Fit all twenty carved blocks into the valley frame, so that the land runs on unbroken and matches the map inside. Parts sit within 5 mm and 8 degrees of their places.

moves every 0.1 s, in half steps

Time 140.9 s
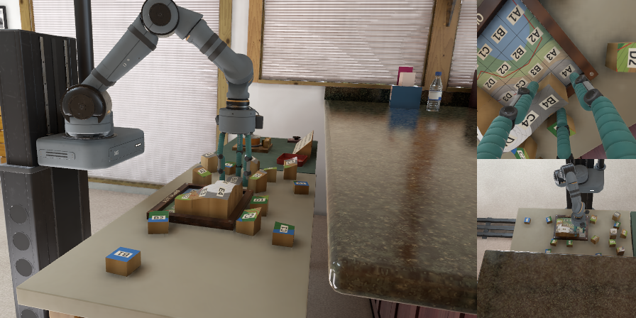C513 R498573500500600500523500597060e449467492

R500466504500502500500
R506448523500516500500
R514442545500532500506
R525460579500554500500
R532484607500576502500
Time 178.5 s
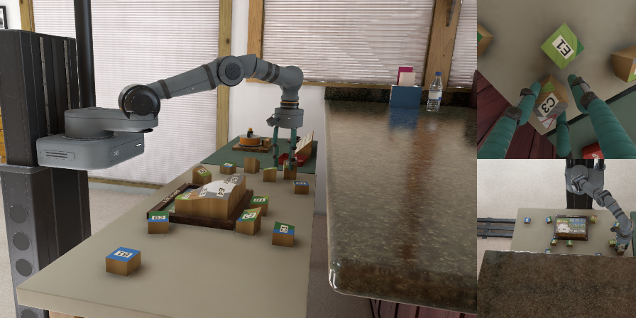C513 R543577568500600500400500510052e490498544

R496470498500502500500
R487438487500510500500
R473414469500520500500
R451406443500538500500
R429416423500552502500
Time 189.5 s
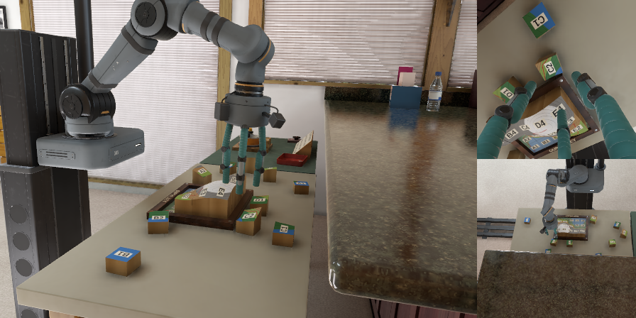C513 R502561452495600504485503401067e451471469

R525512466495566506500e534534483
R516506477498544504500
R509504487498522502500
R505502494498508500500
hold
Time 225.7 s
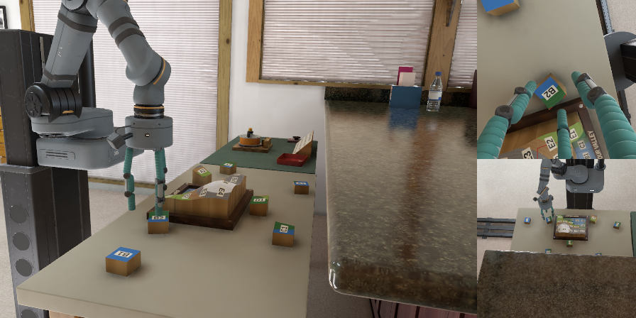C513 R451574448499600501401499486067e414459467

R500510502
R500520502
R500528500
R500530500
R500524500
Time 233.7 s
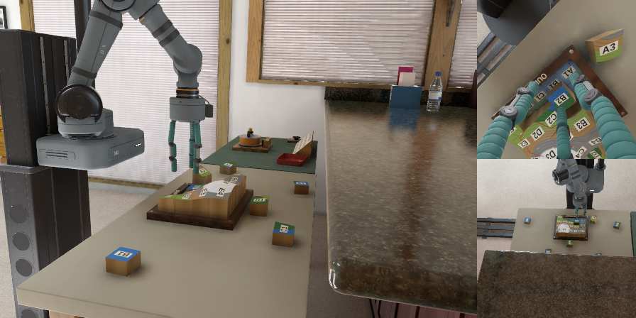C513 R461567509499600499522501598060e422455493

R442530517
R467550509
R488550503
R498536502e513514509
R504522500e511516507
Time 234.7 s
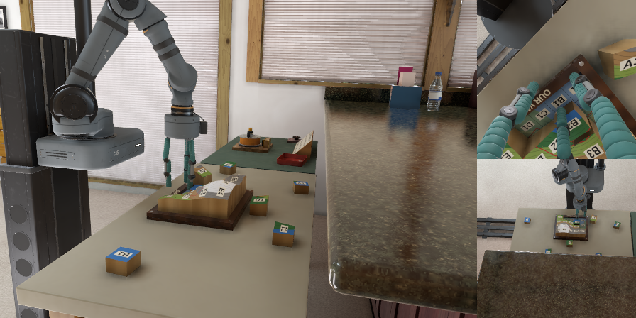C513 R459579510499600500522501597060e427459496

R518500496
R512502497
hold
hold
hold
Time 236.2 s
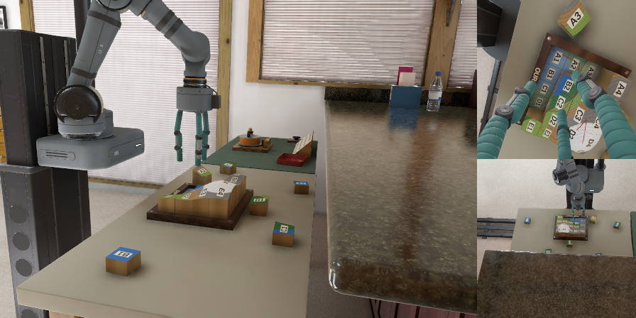C513 R470559504499600500568501573067e421454490

R555500465498592500500
R555502465500592500500
R557502465500594498500
R555500465498592498500
R555500465498592498500
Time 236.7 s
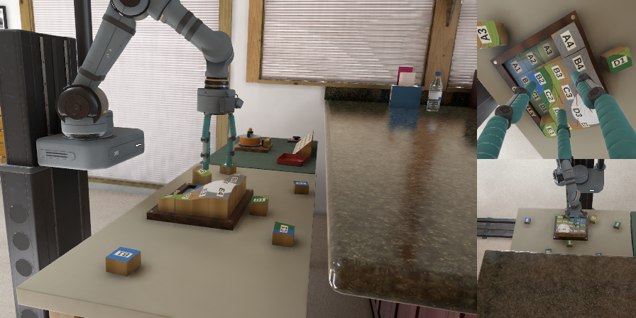C513 R485560495498600501600502495067e433458488

R555500465498592498500e539520489
R555500465498592500500e537526487
R556500463498594498500
R555500465498592498500
R555500467500592498500
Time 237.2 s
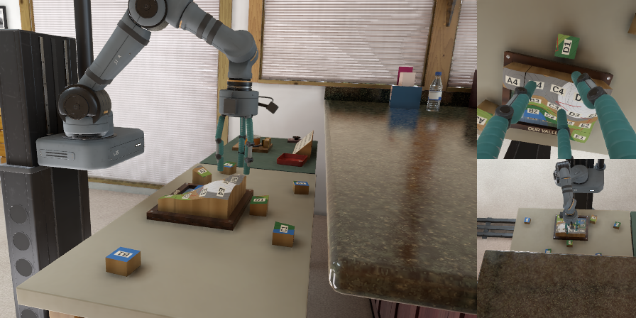C513 R502560485499600501553501415067e447465484

R555500467500592498500
R553502465498592500500
R549502468498582500500
R543506474498570498500
R528524482498548498500
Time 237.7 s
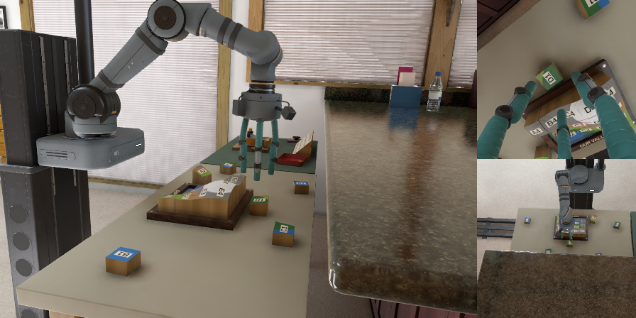C513 R513561478499600500489500401067e456470482

R515542489500528498500
R509544495
R502536498
R500520502
hold
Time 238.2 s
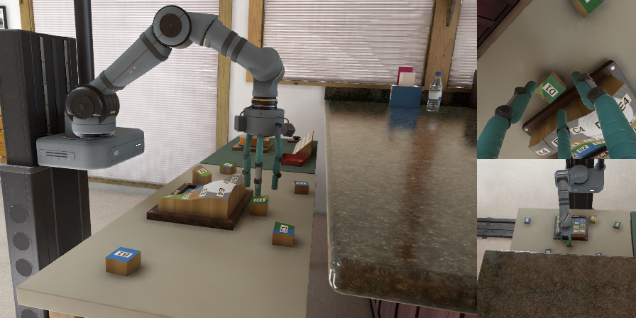C513 R514570477499600501481501402067e460475481

hold
hold
R498514498498502500500
R498532498
R498542500
R500542500
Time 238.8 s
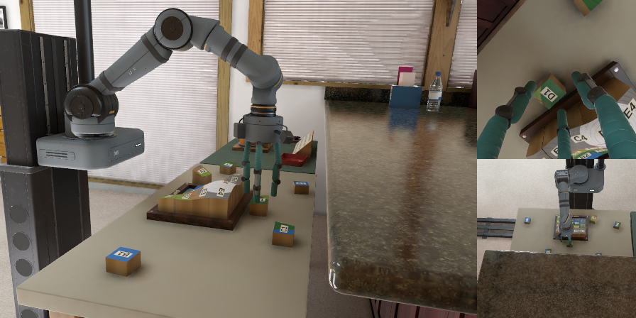C513 R514575477499600500480500402067e461477481

R500532500
R500522500500500500460
R500512500500500500460
R500506500500500500460
R500502500500500500460
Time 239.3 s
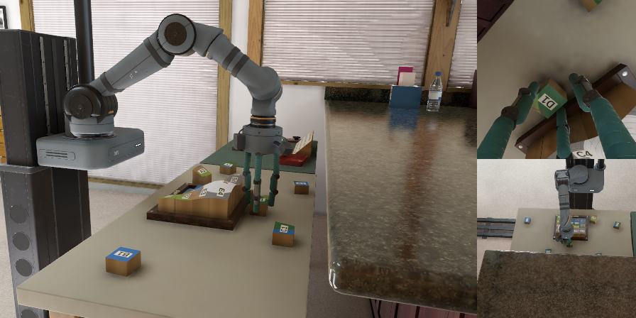C513 R514581477499600500480500402053e463479481

R500500500500500500460
R500500500500500500460
R500500500500500500460
hold
hold
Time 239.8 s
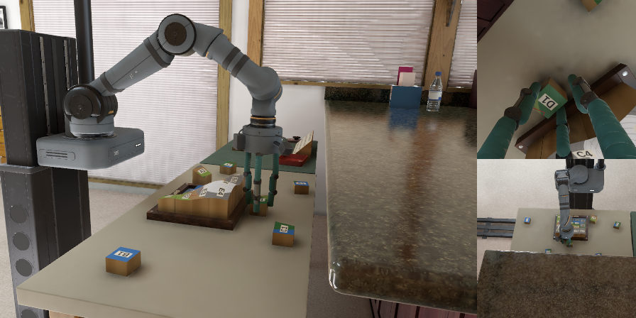C513 R514581477499600500480500402052e463479481

hold
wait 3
R500486500
R500468500e488494499
R500438500500498500500e482476502
R496414500500494500500e478464504
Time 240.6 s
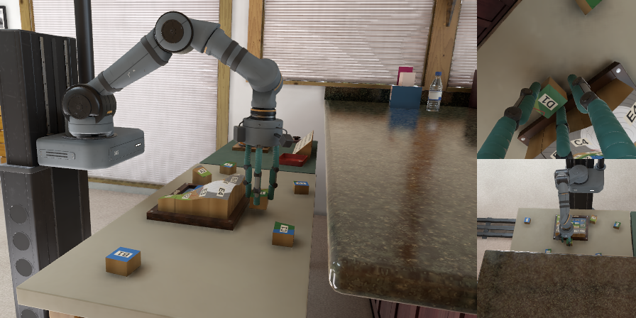C513 R514574476500600500481500402052e460476481

R490402503500478500500
R482406504500458502500
R471430505500436502500
R463458509500418502500
R457482510500408502500
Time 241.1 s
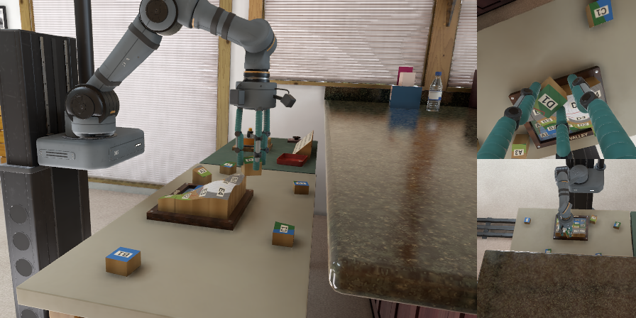C513 R508553478500600500527500404052e451466483

R457494510500404502500
R457500510502404502500
R457500508502404502500
R457500508500404502500
R455500508500406502500
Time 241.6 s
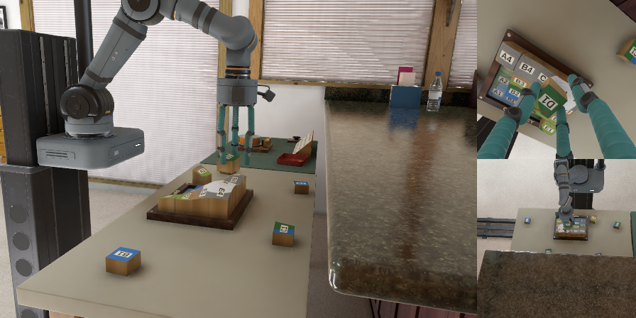C513 R496552480499600500592500461052e440461483

R457500510500404502500
R457500510502404502500e460492498
R457500510502404502500
R457498508502406502500
R457498508502406502500
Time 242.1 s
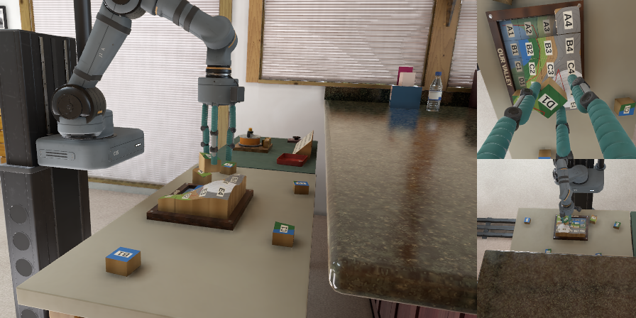C513 R483552483499600500583501555052e428457483

R457500510500404502500
R457500510500404500500
R457500508502404502500
R457500508502404502500
R457500510500406502500
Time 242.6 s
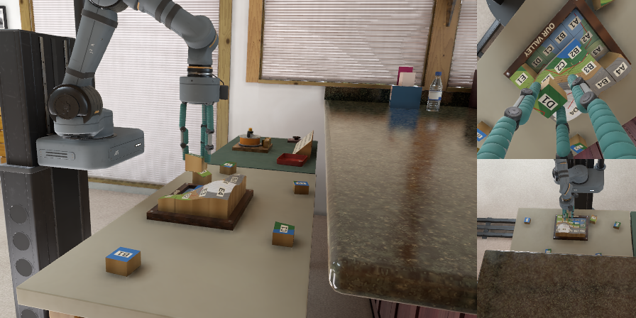C513 R473552485499600500517500599052e419454484

R457498510500406502500
R457498510500404502500
R457500508502404502500
R457504508502404502500
R459516508500406502500
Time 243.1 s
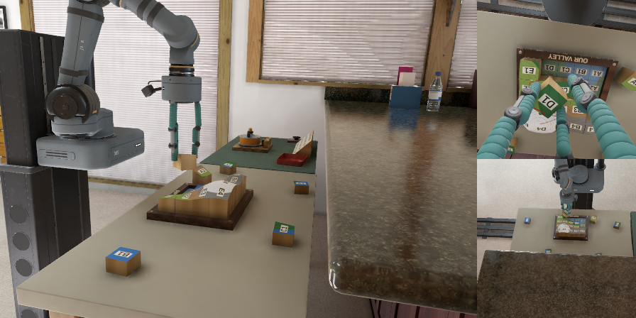C513 R461553487499600500433499575052e409452484

R461532509500412500500
R467558507502428500500
R475578506502446502500
R486568503500470502500
R496542502500488500500e520512502
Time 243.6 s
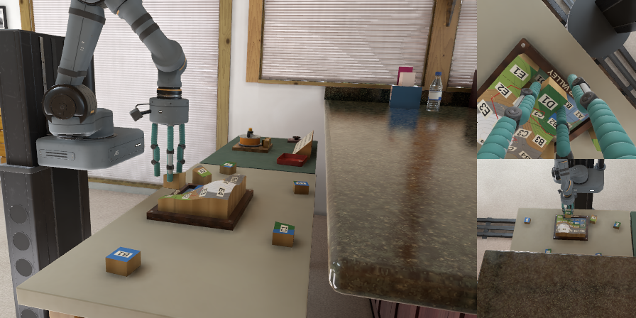C513 R453568489498600500403498525052e412453484

R498518500500496498500
hold
hold
hold
hold
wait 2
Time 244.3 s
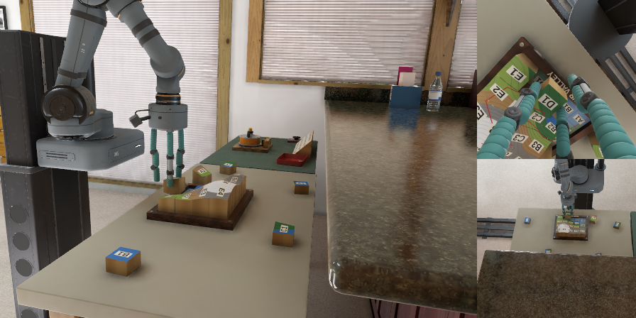C513 R453570489499600500403499523052e413454484

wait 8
R506506499
R514512497
R514514497
R512512499
R508516499
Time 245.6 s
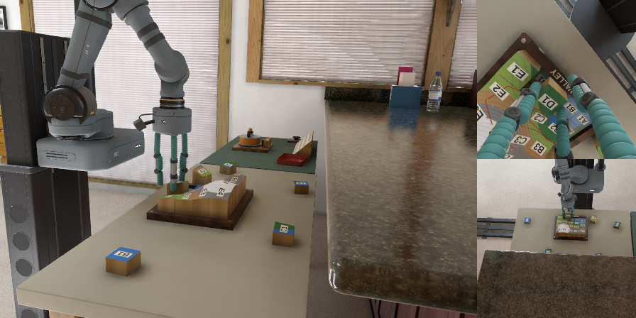C513 R456573488499600500403498523052e417455485

R506520499
R502522498
R500522500
R500516500
R500510500
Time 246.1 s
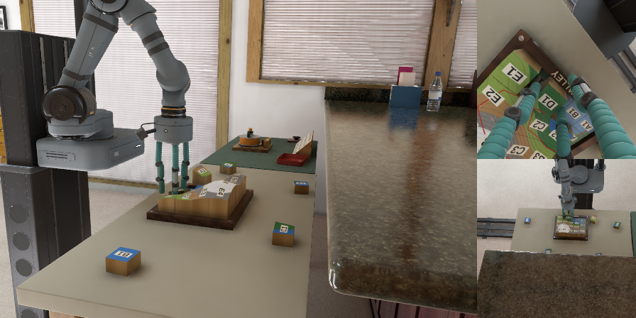C513 R457578488499600500403499523052e422457485

hold
hold
hold
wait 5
R500500500500498500510
R500500500500498500508
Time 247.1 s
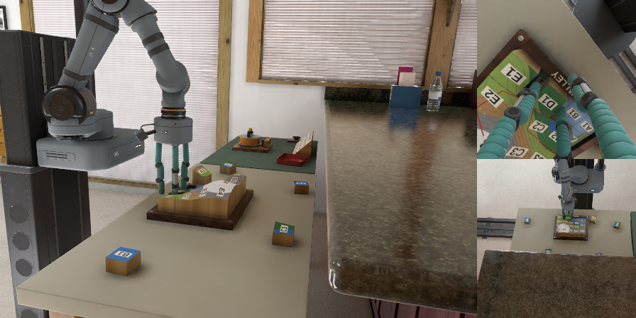C513 R456579488499600500403499523054e422457485

hold
hold
R500500502494502501500
R500496504481502506500
R499492506467500509500e520508544
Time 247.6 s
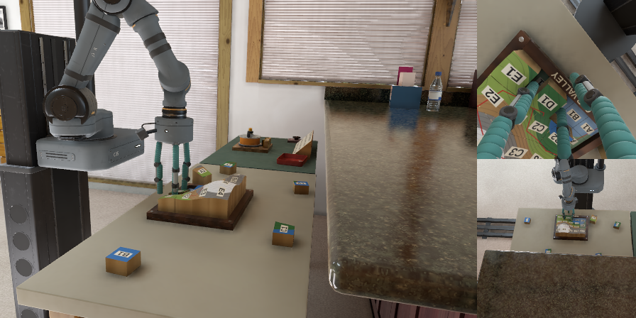C513 R456579488497600494403498523060e424457487

R501490506457500510500
R499490506457500508500
R503492506461500509500
R502494502471500505500
R497496492486500503500
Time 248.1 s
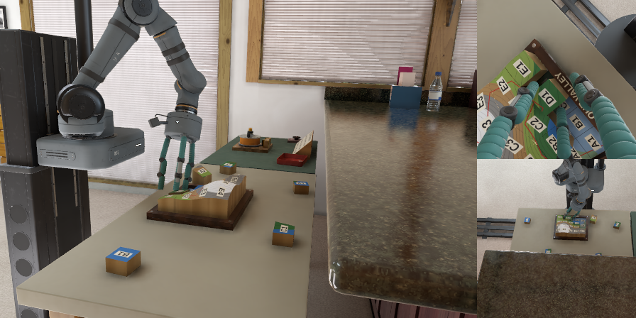C513 R457576489490591460403499523060e433461502

R494498481
R492500477
R494502479
R495500484
R499500490
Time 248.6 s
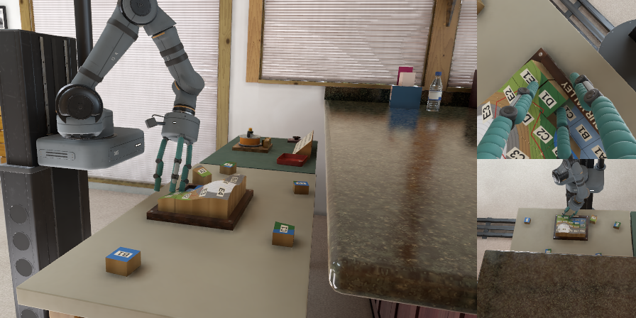C513 R455576484489590459403499523060e432461500

hold
hold
R500498502
R501492506
R503482506502498500500
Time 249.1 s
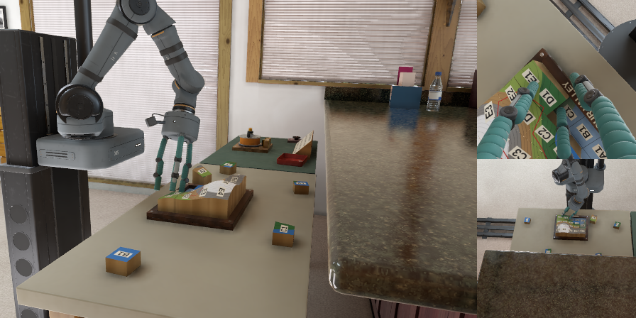C513 R455575485490591459403499523060e432461500

R503468510504494502500
R509444529509480507500
R517428554517462512506
R527442583525440516500
R533468605532422519500
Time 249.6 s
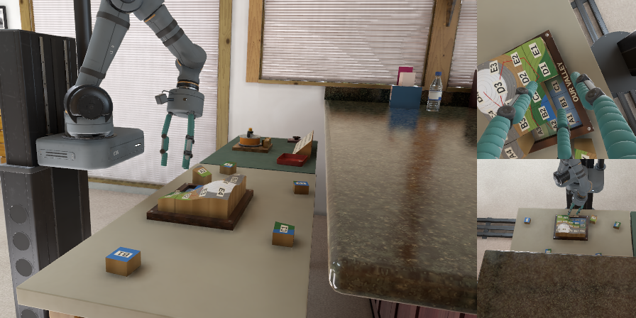C513 R460561499493595471402489487066e424454497

R537494620535410517500
R537514620535408511500
R534530614534414505500
R529538599528426501500
R522530568520448498500
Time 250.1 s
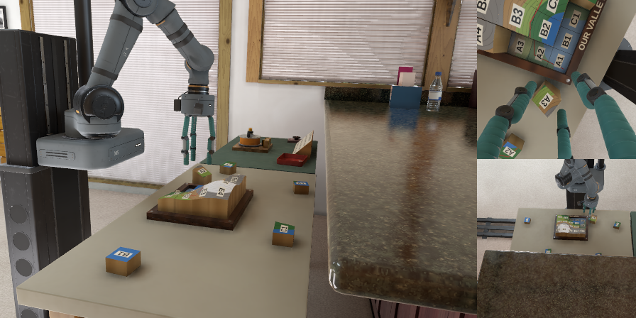C513 R468566528498600495439495421066e431455503

R515520539512468497500
R507510517508486499500
hold
R500500500
hold
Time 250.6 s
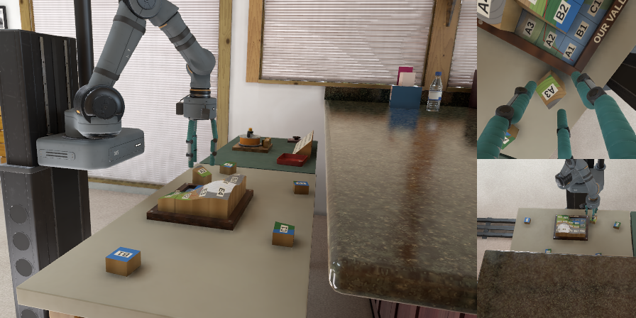C513 R469568531499600500447499415066e433456505

R500502500
R500516500
R498530500e509518509
R498540500e513520511
R498542500
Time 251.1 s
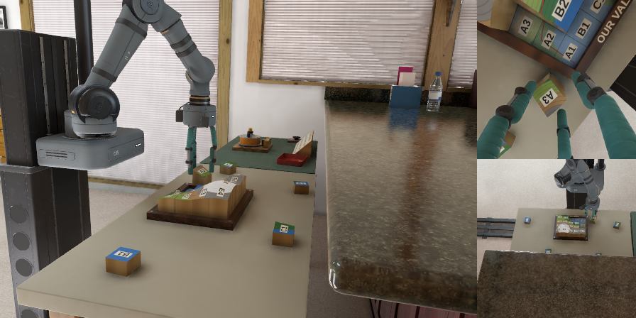C513 R469575531499600500447499415066e435459506

R502534500
R500522500500500500460
R500510500500500498460
R500504500500500498460
R500502500500500500460
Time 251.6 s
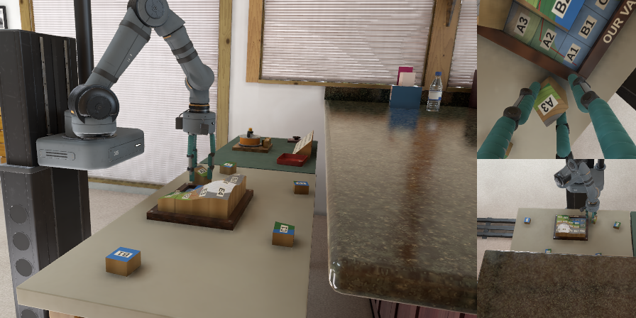C513 R469579531500600500447500415053e437461508

R500500500500500500460
R500500500500500500460
R500500500500500500460
hold
hold
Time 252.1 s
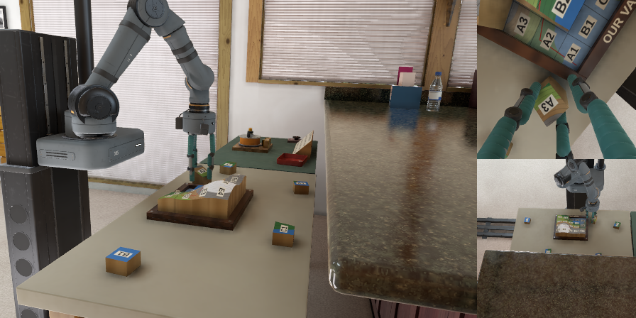C513 R469579531500600500447500415052e437461508

hold
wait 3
R500486500500504500500
R502466498500514500500
R507436493500534500500
R511414491500554500500
